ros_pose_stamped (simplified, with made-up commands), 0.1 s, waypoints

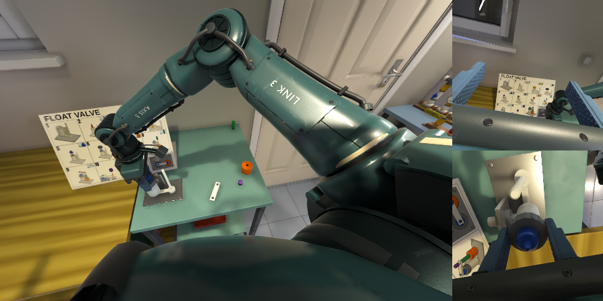R 479 33 100, 1 0 -100, -97 24 -1, 47. L 286 354 565, 92 -39 -7, -39 -92 -1, 110. Base. Head -30 45. Camera 99 -41 535, 61 -35 -71, -50 -86 0
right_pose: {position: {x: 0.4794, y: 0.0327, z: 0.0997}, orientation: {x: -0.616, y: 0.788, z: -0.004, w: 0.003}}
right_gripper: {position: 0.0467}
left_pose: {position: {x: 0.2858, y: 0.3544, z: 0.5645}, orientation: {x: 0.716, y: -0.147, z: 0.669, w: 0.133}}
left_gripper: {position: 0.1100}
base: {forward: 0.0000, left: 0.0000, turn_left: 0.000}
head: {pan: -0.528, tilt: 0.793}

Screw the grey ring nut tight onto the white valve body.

right_pose: {position: {x: 0.4791, y: 0.0329, z: 0.1006}, orientation: {x: -0.623, y: 0.782, z: -0.004, w: 0.003}}
right_gripper: {position: 0.0567}
left_pose: {position: {x: 0.2856, y: 0.3546, z: 0.5645}, orientation: {x: 0.716, y: -0.147, z: 0.669, w: 0.133}}
base: {forward: 0.0003, left: 0.0003, turn_left: 0.000}
head: {pan: -0.526, tilt: 0.791}
